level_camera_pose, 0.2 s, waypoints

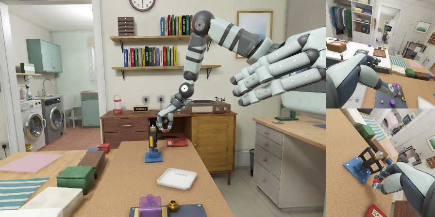R 5 226 885, -1 100 -1, -100 -1 -4, 8, tips 13 28 104, 21 48 106, 5 49 105, -8 35 50. L 132 8 256, -42 48 77, 89 4 46, 81, tips 13 10 103, 18 -89 104, 3 -89 105, -11 -90 102. Base. Camera 338, 0 14 99, 100 2 0
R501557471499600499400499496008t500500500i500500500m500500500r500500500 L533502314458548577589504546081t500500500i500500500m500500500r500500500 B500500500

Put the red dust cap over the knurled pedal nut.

R495548466499600499400499496000t501506498i499496499m500498499
